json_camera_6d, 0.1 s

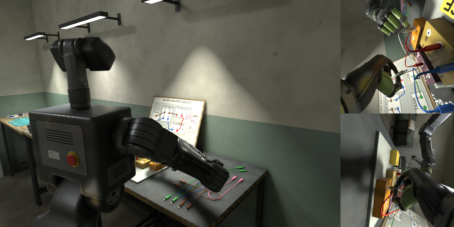R -77 242 1233, -8 43 90, -100 -5 -6, 1, tips 19 34 107, 21 55 109, 7 45 62, -10 43 56, -22 42 51. L -136 149 1343, 55 26 80, -83 4 56, 1, tips 18 -35 107, 19 -55 108, 7 -45 63, -10 -43 56, -22 -42 51. Base. Camera 564, -4 -98 -21
{"right": {"position": [-0.077, 0.242, 1.233], "rotation": [-0.022, 0.900, -0.436, -0.997, -0.053, -0.059], "gripper": 0.001, "thumb": [0.019, 0.034, 0.107], "index": [0.021, 0.055, 0.109], "middle": [0.007, 0.045, 0.062], "ring": [-0.010, 0.043, 0.056], "little": [-0.022, 0.042, 0.051]}, "left": {"position": [-0.136, 0.149, 1.343], "rotation": [-0.112, 0.964, -0.242, -0.830, 0.043, 0.556], "gripper": 0.001, "thumb": [0.018, -0.035, 0.107], "index": [0.019, -0.055, 0.108], "middle": [0.007, -0.045, 0.063], "ring": [-0.010, -0.043, 0.056], "little": [-0.022, -0.042, 0.051]}, "base": [0.000, 0.000, 0.000]}

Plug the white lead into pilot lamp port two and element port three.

{"right": {"position": [-0.076, 0.244, 1.233], "rotation": [-0.021, 0.899, -0.437, -0.997, -0.052, -0.059], "gripper": 0.000, "thumb": [0.021, 0.047, 0.100], "index": [0.021, 0.042, 0.100], "middle": [0.007, 0.045, 0.063], "ring": [-0.010, 0.043, 0.056], "little": [-0.021, 0.041, 0.051]}, "left": {"position": [-0.136, 0.150, 1.343], "rotation": [-0.112, 0.964, -0.242, -0.830, 0.043, 0.556], "gripper": 0.000, "thumb": [0.019, -0.044, 0.103], "index": [0.021, -0.046, 0.102], "middle": [0.007, -0.045, 0.063], "ring": [-0.011, -0.043, 0.055], "little": [-0.022, -0.042, 0.051]}, "base": [0.000, 0.000, 0.000]}
